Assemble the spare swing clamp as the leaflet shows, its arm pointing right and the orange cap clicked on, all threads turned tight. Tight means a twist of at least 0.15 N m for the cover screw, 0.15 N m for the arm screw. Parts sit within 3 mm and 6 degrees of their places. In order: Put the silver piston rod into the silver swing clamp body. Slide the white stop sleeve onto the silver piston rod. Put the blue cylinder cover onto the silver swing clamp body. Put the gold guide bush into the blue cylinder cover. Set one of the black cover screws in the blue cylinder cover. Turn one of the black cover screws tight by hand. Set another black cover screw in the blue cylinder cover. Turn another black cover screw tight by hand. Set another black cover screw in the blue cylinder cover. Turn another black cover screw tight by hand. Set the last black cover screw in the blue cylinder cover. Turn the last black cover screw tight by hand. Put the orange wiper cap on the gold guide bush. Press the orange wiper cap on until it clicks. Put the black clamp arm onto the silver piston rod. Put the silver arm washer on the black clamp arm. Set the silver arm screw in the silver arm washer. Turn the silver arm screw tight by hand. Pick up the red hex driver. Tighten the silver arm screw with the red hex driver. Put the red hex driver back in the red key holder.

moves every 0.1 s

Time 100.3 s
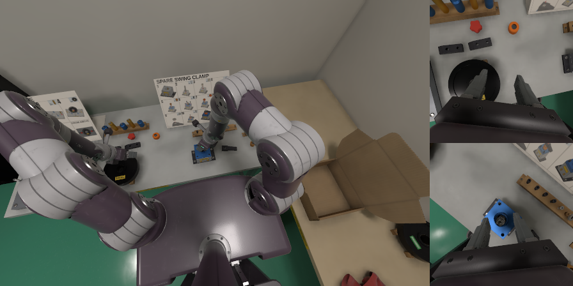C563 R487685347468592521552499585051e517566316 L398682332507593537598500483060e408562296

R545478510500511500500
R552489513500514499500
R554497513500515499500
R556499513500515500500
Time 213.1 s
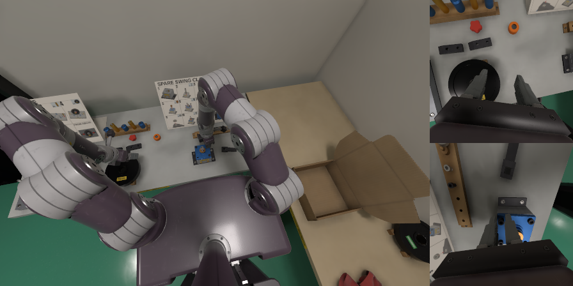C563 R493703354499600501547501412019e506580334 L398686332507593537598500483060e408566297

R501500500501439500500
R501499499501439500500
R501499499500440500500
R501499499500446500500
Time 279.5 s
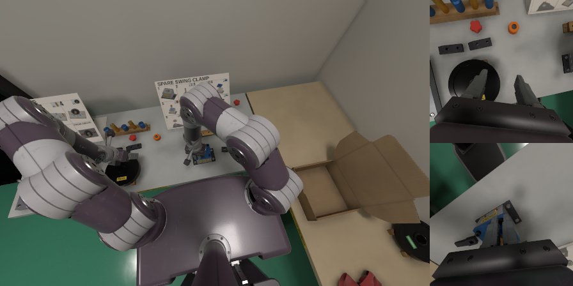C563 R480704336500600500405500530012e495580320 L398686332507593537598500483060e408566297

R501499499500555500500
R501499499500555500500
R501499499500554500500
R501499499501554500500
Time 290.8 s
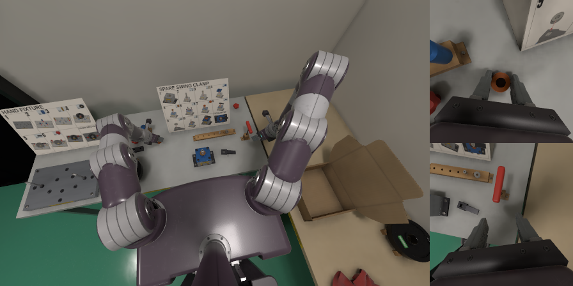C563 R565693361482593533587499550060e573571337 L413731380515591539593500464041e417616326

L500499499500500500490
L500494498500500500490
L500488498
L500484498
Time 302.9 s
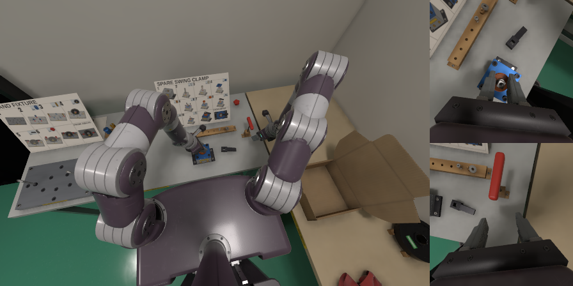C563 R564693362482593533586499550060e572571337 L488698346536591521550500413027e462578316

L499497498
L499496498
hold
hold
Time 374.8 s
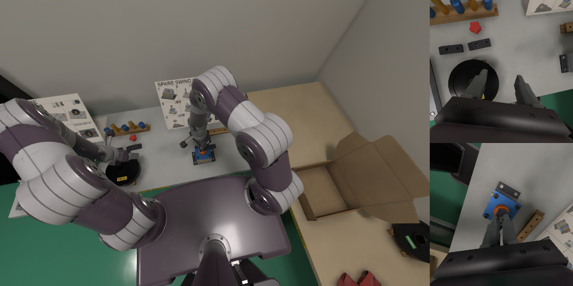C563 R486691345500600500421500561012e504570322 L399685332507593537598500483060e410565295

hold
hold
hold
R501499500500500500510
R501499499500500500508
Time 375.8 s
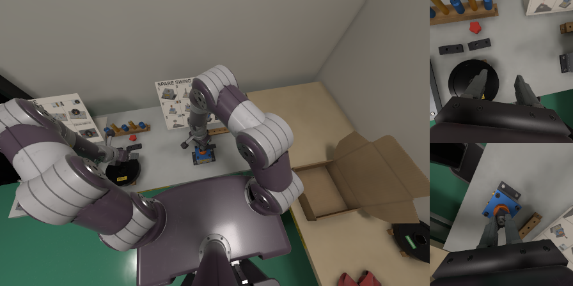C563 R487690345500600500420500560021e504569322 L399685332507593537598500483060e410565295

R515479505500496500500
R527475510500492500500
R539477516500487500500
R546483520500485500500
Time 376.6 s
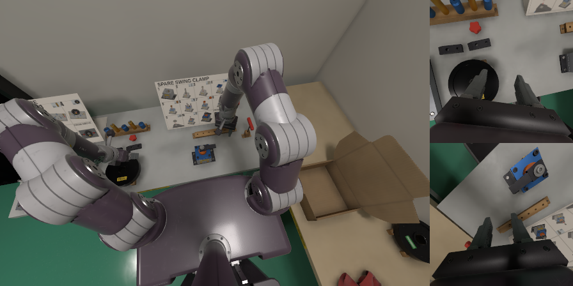C563 R519678359499600500403499526042e527559326 L399685332507593537598500483060e410565295

R552496522501483499500
R552497522501482499500
R552498522500482499500
R551499522500483499500
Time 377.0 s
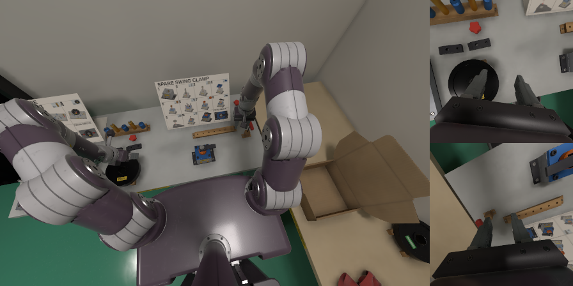C563 R541677368499600500400499500042e540560330 L398685332507593537598500483060e409565295

R548503521501485499500
R543507518501486499500
R530510512501490499500
R516511506501494499500
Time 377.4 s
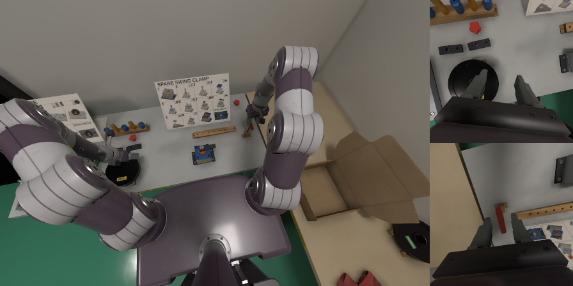C563 R556680374499600501401499483042e550565334 L398685331507593537598500483060e409565294

R506508502
hold
hold
hold
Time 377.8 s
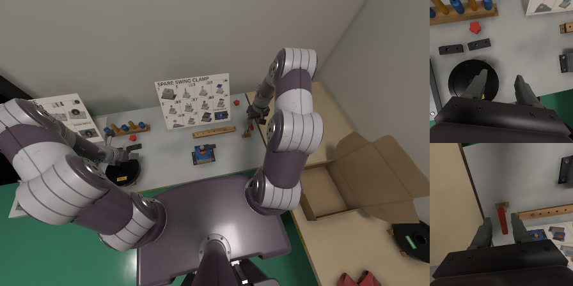C563 R557681374500600501402500482042e551566335 L398685332507593537598500483060e410565295

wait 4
R500499499
hold
hold
R500504499
R500510499
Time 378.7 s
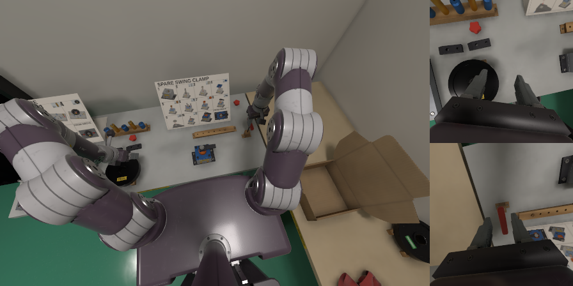C563 R556682375500600501402500482042e551567335 L398685332507593537598500483060e409565295

R500516499
R500520499500501500500
R500520499
R500517499
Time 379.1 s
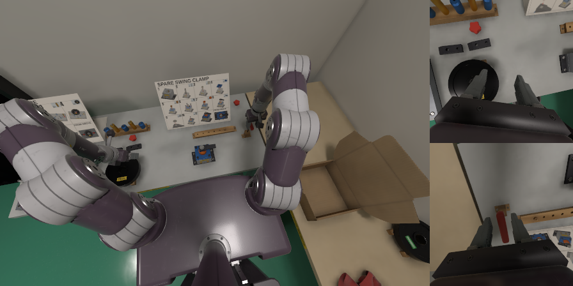C563 R556690375500600501401500483042e551573338 L398685332507593537598500483060e409565294

R500511499
R500505499
R501502499
hold
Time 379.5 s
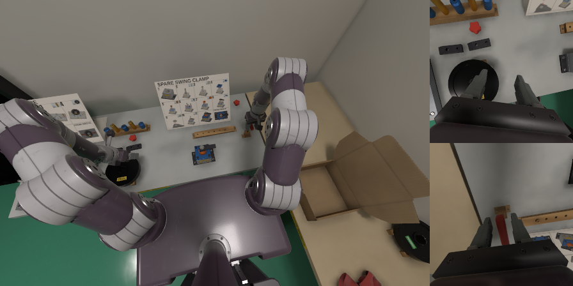C563 R556693374500600501401500483042e552576340 L398685331507593537598500483060e409565294

hold
R500499499500500500460
R500499499500500500460
R500499499500500500466
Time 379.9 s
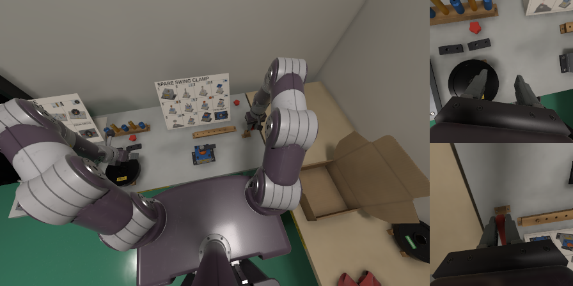C563 R556694374500600501401500483020e552576340 L398685332507593537598500483060e409565294

hold
R500498499
R500495499
R500489499
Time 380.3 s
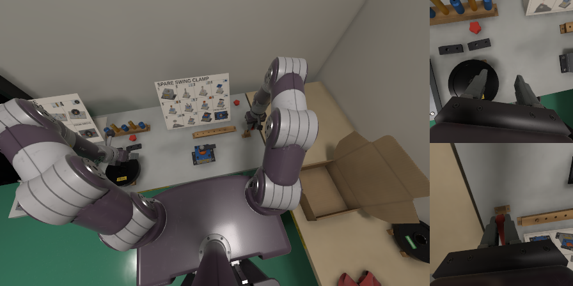C563 R556692374500600501401500483017e551575339 L398685331507593537598500483060e409565294

R501481500
R501473500
R500470499
R500470499
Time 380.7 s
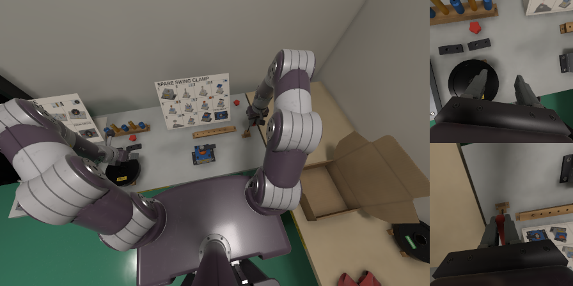C563 R556682375500600501401500483017e551568336 L398685331507593537598500483060e409565295

R500478499
R501485499
R501493499
hold
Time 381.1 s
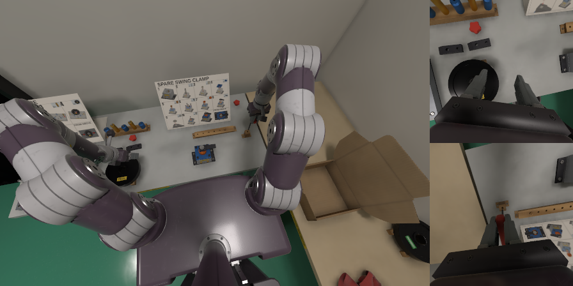C563 R556676375500600501401500483017e551563333 L398685332507593537598500483060e409565295

hold
R500499499
R500498499
R498494498500499500500
R494489496500498500500
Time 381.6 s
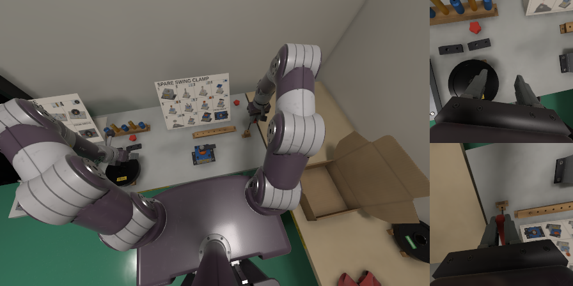C563 R556675374500600501402500482017e550562333 L398685331507593537598500483060e409565294

R482485491500494500500
R470484486500489500500e482489484
R460486481499486500500e477489483
R454488478499485501500e475489484
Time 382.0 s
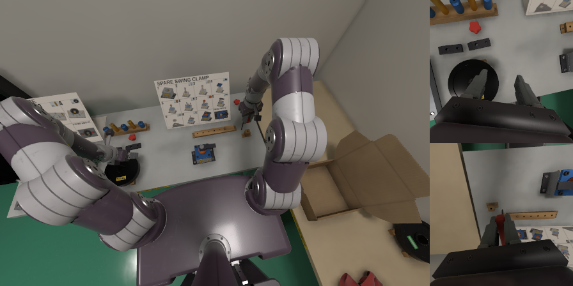C563 R542668369501600501406501467017e544556327 L398683331507593537598500483060e410564294

R452490478500484501500e474488487
R452494477500483501500
R453495478499483501500
R453496478499484501500
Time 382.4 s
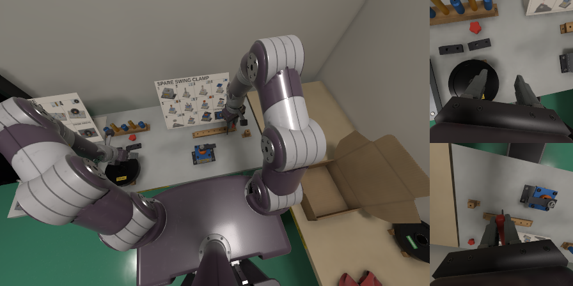C563 R522666361500600500416501446017e533552321 L398684332507593537598500483060e410564294

R452496477499483501500
R452498477500483501500
R456502479500485501500
R462506482499487501500
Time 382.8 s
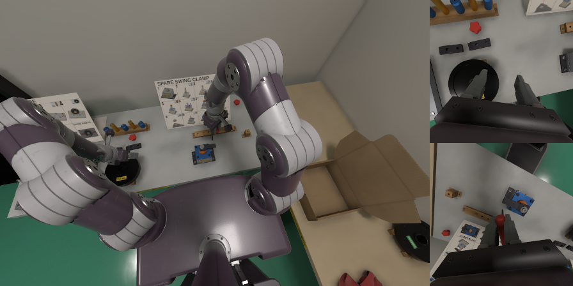C563 R504665353501600501429501430017e522551317 L399684332507593537598500483060e410564295

R476509488499491501500
R489510494500495501500
R497507498
hold
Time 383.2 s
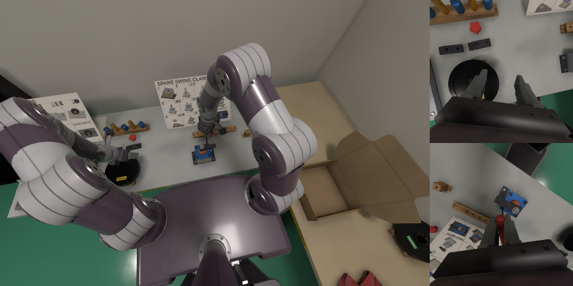C563 R497669350500600500435500424017e517554317 L399684332507593537598500483060e410564294

hold
R501499498
hold
hold
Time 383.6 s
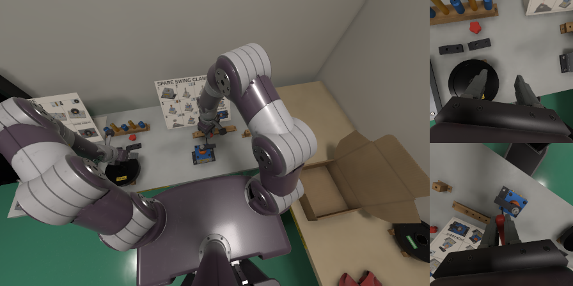C563 R497669350500600500435500424017e517554317 L399684332507593537598500483060e410564295

R501501500
R502504500
R502504500
R502503500
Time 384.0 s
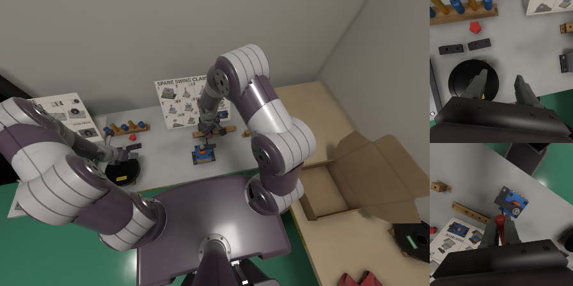C563 R497671351500600500435500424017e516555318 L399684332507593537598500483060e410564294

R501501499
R501500499
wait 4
R502499499
hold
hold
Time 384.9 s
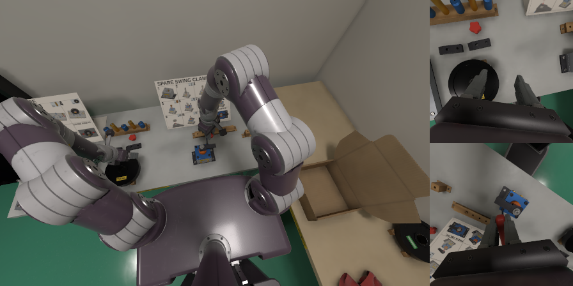C563 R498671351500600500435500424017e516555318 L399684332507593537598500483060e410564294

hold
R501500498
R501501498
R501502498
R501503499
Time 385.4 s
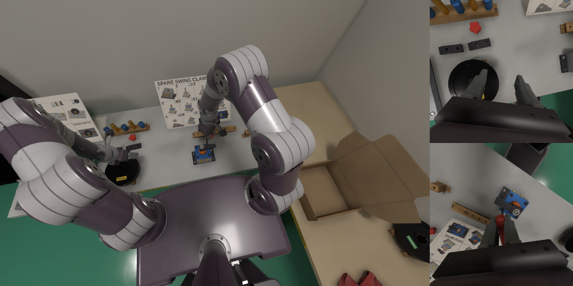C563 R498672350500600501435500424017e516555318 L399684332507593537598500483060e410564294

R500503500499503500500
R499502498499510500500
R500502496500515501500
R499501496500516501500
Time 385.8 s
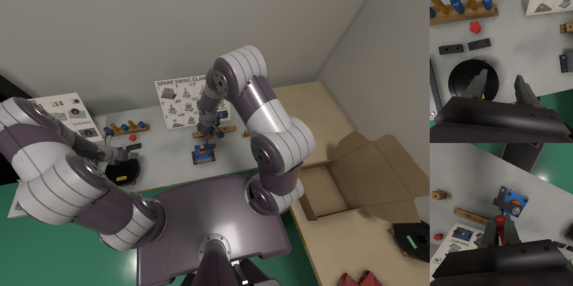C563 R497672350499600501425500434017e516556318 L398684332507593537598500483060e410564295

R498501498499517500500
R498501498499517500500
R499502497500517501500
R498501497500517501500
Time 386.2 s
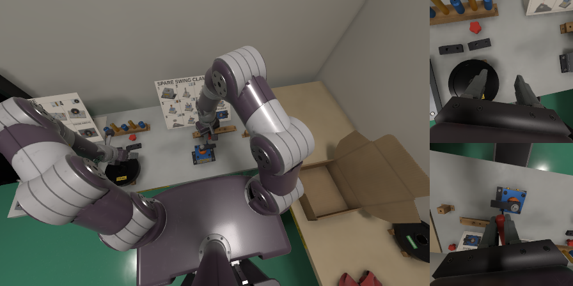C563 R496672349500600500411500454017e515556318 L399684332507593537598500483060e410564295

R498501497500517501500
R498501497500516501500
R498501498500516501500
R497501499499517500500
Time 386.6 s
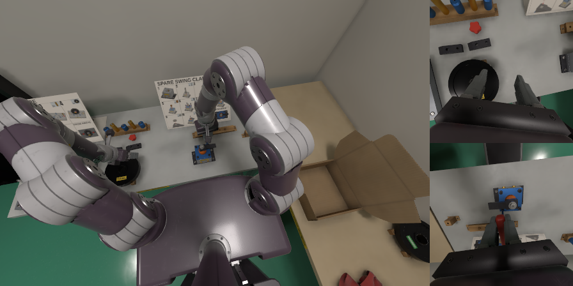C563 R494672349500600500403500477017e514556317 L399684332507593537598500483060e410564295

R498501499499517501500
R498500499500516501500
R499500499500516501500
R497500499500516500500
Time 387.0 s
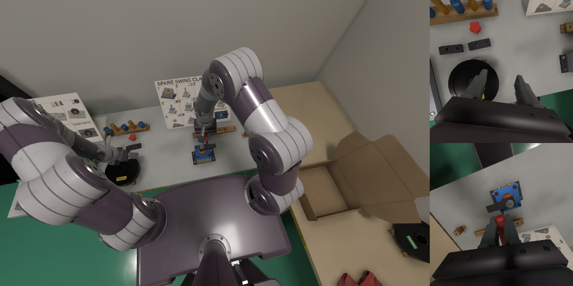C563 R493673349499600500400499500017e514556318 L399684332507593537598500483060e410564294

R497501499500517500500
R497501500500517500500
R498501500500517501500
R498501500500517501500
